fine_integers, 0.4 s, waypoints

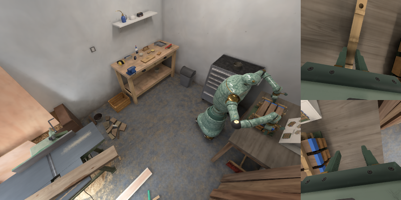R 490 -317 1043, 26 0 -97, -1 -100 0, 59. L 483 388 867, 38 0 -93, -1 -100 0, 23. Base. Camera 156 -1453 2236, -51 41 -75, 69 72 -8
49028,-31677,104292,-31134,171,-4121,5853,48338,38833,86683,30823,-112,5999,2289,0,0,0

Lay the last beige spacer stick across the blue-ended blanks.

49029,-31702,104281,-31129,170,-4119,5853,47482,28459,99640,30824,-128,5997,0,-14,3,2
